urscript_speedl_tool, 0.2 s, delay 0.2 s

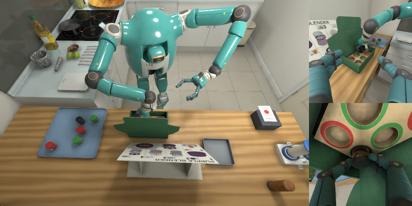R -117 824 344, -35 86 -37, 74 1 -68, 35, tips 0 -26 145, 12 26 146, -12 26 146. L 161 663 496, -83 21 -51, -52 -1 85, 84, tips 0 51 145, 12 -50 146, -12 -50 147. Base. Camera 882, -1 85 53, 100 1 0

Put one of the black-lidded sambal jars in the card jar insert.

speedl(in_tool([0.000, 0.001, 0.003, 0.00, 0.00, 0.00]), a=5) # right
rq_move(196) # right
set_thumb([0.000, -0.066, 0.021]) # right
set_index([0.000, 0.052, 0.011]) # right
set_middle([0.000, 0.057, 0.016]) # right
speedl(in_tool([0.000, 0.000, 0.000, 0.00, 0.00, 0.00]), a=5) # left
rq_move(86) # left
set_thumb([0.000, 0.000, 0.000]) # left
set_index([0.000, 0.000, 0.000]) # left
set_middle([0.000, 0.000, 0.000]) # left
set_base([0.000, 0.000, 0.00])
